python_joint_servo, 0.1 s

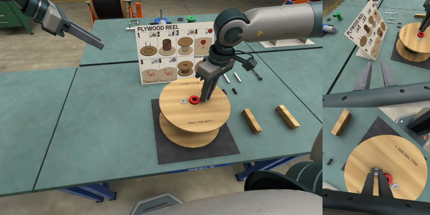R joints 110 59 -108 132 -82 83 -131, 449 -286 1025, 0 0 -100, -37 93 0, 12. L joints 93 39 -75 94 -75 66 -18, 689 71 1171, 20 -64 -74, -95 -30 0, 29. Torso joints 730. Base. Camera 128 -20 1448, 59 -16 -79, -26 -97 0
right.servo_j([1.927, 1.029, -1.882, 2.304, -1.439, 1.450, -2.285])
right.gripper.move(0.012)
left.servo_j([1.617, 0.680, -1.315, 1.639, -1.301, 1.145, -0.312])
left.gripper.move(0.029)
torso.move(0.730)
base.move(0.000, 0.000, 0.000)

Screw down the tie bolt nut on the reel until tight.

right.servo_j([1.943, 1.027, -1.904, 2.299, -1.435, 1.437, -1.637])
right.gripper.move(0.000)
